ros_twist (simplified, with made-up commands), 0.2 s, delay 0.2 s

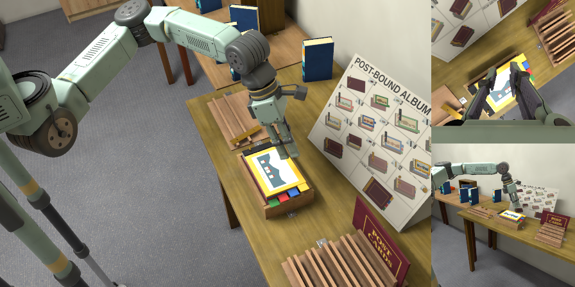R 677 -277 131, 12 -35 -93, -72 -67 16, 26. Camera 281 -781 817, 28 65 -71, 84 -53 -15

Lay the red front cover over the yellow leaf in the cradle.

twist: {linear: {x: 0.029, y: -0.143, z: 0.005}, angular: {x: -0.53, y: -0.20, z: -0.94}}
gripper: {position: 0.026}
